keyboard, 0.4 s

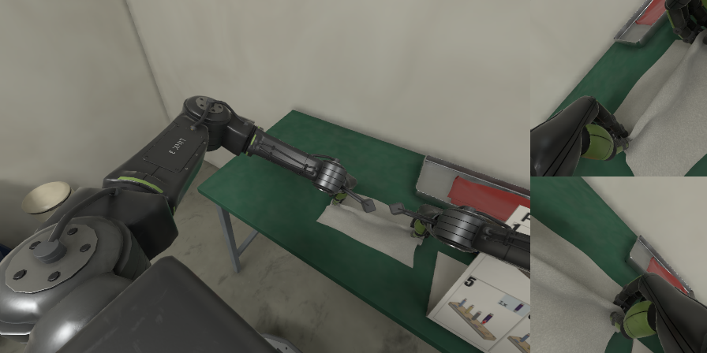R 417 549 303, 8 100 1, 52 -5 85, 0, tips 16 42 123, 21 58 124, 4 55 125, -13 52 122, -27 54 109. L 230 549 417, 0 100 9, -73 6 -68, 0, tips 15 -37 125, 21 -50 126, 4 -50 126, -13 -47 122, -28 -49 110. Base. Camera 581, 0 73 69, 100 0 0

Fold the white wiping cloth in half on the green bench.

R> d1 f6 w2 L> d2 f5 w3
